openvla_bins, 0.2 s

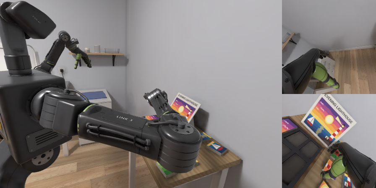R 138 184 720, -4 95 32, 87 -12 47, 75, tips 15 2 125, 24 91 126, 7 91 125, -10 40 66, -22 40 59. L -421 -199 1044, -3 95 30, -59 23 -78, 96, tips 15 12 123, 21 -106 124, 4 -106 125, -13 -107 122, -28 -104 102. Base. Camera 447, 3 -95 -30

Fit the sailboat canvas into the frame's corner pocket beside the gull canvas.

150 134 111 128 125 127 198 128 128 128 128 128 128 128 128 128 128 128 128 128 128 128 128 128 128 128 128 128 255 128 128 128 128 128 128 128 128 128 128 128 128 128 128 128 128 128 128
